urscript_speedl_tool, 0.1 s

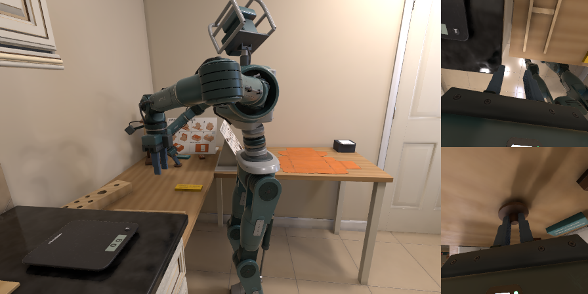R -307 506 1423, 36 89 28, -61 -1 80, 16. L -205 265 692, 1 100 0, 24 0 97, 37. Base. Camera 536, -1 28 96, 100 3 0

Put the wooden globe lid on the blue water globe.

speedl(in_tool([-0.060, 0.001, -0.116, 0.00, 0.00, 0.00]), a=5) # right
rq_move(255) # right
speedl(in_tool([0.000, 0.000, 0.000, 0.00, 0.00, 0.00]), a=5) # left
rq_move(170) # left
set_base([0.000, 0.000, 0.00])
